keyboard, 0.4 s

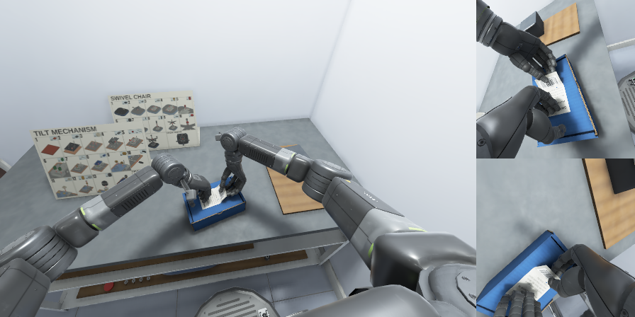R -54 590 405, -52 68 -52, 65 71 29, 3, tips 15 36 124, 21 54 124, 4 54 126, -13 50 122, -28 53 109. L -148 594 355, -20 97 -16, -75 -26 -61, 29, tips 15 -24 125, 21 -68 125, 4 -69 125, -12 -70 122, -28 -72 109. Base. Head -14 45. Camera 1442, 0 71 70, 100 0 0

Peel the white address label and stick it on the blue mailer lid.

R> z23 thumb 0 -6 0 index 0 14 1 middle 0 10 0 ring 1 12 0 little 0 12 0 L> z5 index 1 -1 0
